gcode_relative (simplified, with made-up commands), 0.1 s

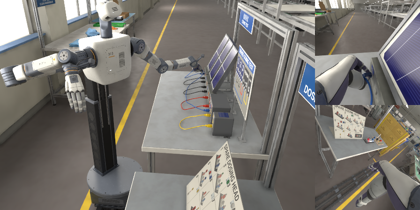R 360 -423 326, 0 0 -100, 91 -42 0, 96, tips 15 -12 123, 21 106 124, 4 106 125, -13 107 122, -28 104 102. L 160 968 58, 43 43 -79, 70 -71 0, 0, tips 9 -43 121, 15 -66 127, 7 -45 63, -10 -43 56, -22 -41 51. Base. Camera 1333 -987 863, -59 67 -45, 75 66 0

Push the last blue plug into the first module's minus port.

T2 G91 G1 X0.1 Y0.1 Z-0.5
